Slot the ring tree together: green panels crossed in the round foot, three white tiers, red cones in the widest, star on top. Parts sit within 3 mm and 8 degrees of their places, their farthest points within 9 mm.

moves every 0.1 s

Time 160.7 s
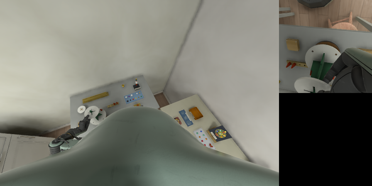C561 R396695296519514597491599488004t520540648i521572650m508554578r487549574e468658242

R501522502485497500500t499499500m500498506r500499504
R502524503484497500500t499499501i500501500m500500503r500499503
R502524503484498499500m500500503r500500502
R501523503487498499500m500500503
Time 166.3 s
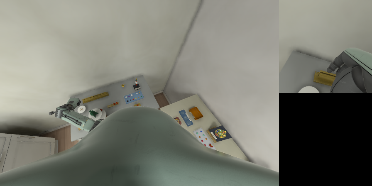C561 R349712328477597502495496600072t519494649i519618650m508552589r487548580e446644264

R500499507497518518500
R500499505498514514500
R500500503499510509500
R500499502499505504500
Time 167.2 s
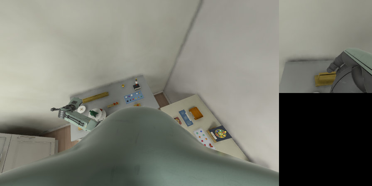C561 R348711330460591506515500599072t519494649i519618650m508552589r487548580e449646263

R500513500e500513500
R500521500e500519500
R500525500e500521500
R500525500e500521500
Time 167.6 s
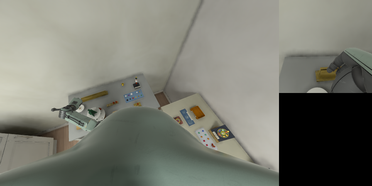C561 R348713330460592506515500599072t519494649i519618650m508552589r487548580e448644263

R500522500e500521500
R500519500e500521500
R500514500e502522499
hold
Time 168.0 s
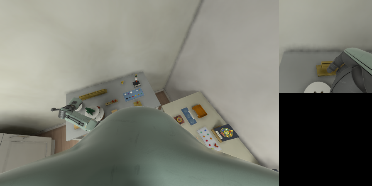C561 R348711330460591506515500599072t519494649i519618650m508552589r487548580e449645263

hold
hold
R501501500
hold
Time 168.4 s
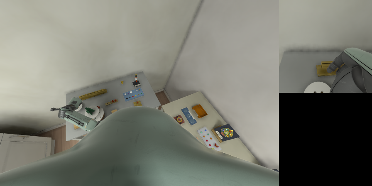C561 R348711330460591506515500599072t519494649i519618650m508552589r487548580e449646264

R500502500
R500507500
R501512500
R501518500
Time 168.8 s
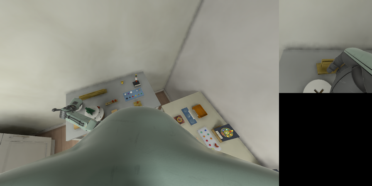C561 R348715330460592506515500599072t519494649i519618650m508552589r487548580e448645264

R500522500
R500520500
R501514500
R501506500
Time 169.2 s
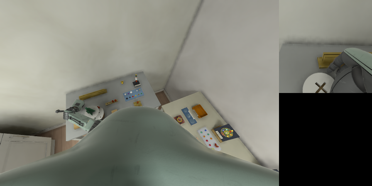C561 R348722330460592506515500599072t519494649i519618650m508552589r487548580e446643265

hold
hold
R500500500500501500500
Ri500498500
Rt500504500i500495500
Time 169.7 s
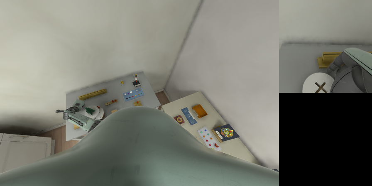C561 R348722330460591506516500599072t519494649i519617650m508552589r487548580e445643265

hold
Ri500496500
Rt500503500i500496500
Rt500503500i500496500
Ri500496500
Rt500503500i500496500
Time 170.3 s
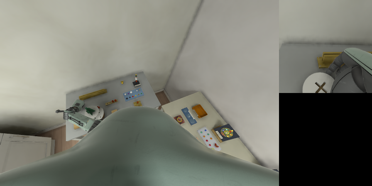C561 R348722330460591506516500599061t519500649i520608650m508552589r487548580e445643265

Ri500496500
Rt500503500i500496500
Ri500496500
Rt500502500i500495500
Rt500499500i500499500
Rt500505500i500495500m500500499r500500498
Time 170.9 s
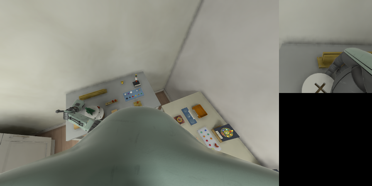C561 R348722330460591506516500599056t520503649i520603650m508552589r487548580e445643265

Rt500512500i501489500m500500496r500500496
Rt500516500i501486499
Rm500500496r500500496
R500498500t501516500i501483499m500500496r500500497
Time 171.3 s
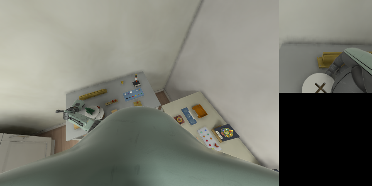C561 R348722330460591506516500599053t519505649i519602650m508552584r487549575e445643265

R500496500m500500496r500500497
R500493500m500500496r500501497
R500491500m500500496r500501497
R500491500
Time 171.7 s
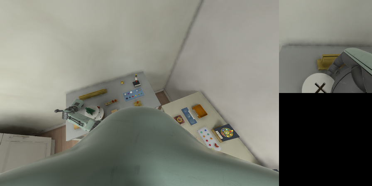C561 R348719330460591506516500599053t520505649i519601650m508552579r487550571e446644264

R500492500t500516500m500501497r500501497
R500495500
hold
Rm500501499r500501498
hold
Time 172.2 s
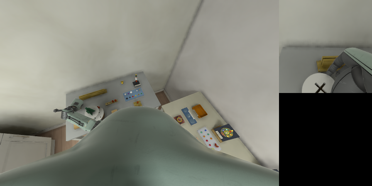C561 R348718330460591506516500599054t519505649i519601650m508554576r487551568e447644264

R501498500
R504493499501498499500
R508487498502496498500
R514479497502494496500
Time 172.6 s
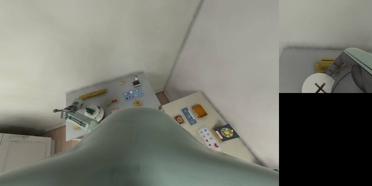C561 R351713330462592506511498599054t519505649i519601650m508554576r487551567e450647263

R518471496503491495500
R520465495503489494500
R521462494504489494500
R521459494504488493500
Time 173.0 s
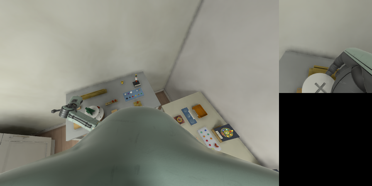C561 R360698327469595506495492600054t519505649i519601650m508554576r487551567e461653259

R522456495504486492500
R522454494505485492500
R523455493505485493500
R524455492505485493500
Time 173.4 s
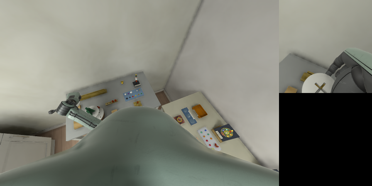C561 R370678324478597507472487595054t519505649i519601650m508554576r487551567e468656258

R525456491506485492500
R527459489506485492500
R529462488506485493500
R533472486507485493500
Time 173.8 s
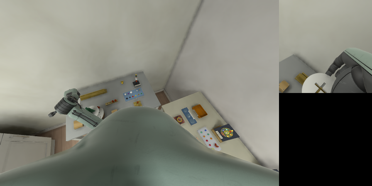C561 R383660320486598514450481584054t519505649i519601650m508554576r487551567e473658256

R537484483507485493500
R536496483506487494500
R533506485505489496500
R525511488503492497500
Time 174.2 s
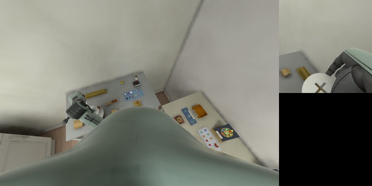C561 R398660313490597520433478571054t519505649i519601650m508554576r487551567e485662250

R517510492502496498500
R508506496501498499500
hold
R500501500499500499500
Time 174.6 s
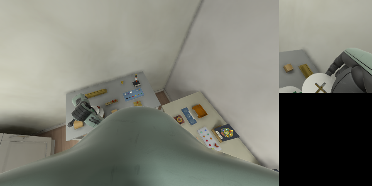C561 R402662311491597521431478569054t519505649i519601650m508554576r487551567e492663247

hold
hold
R498504497
R495509494
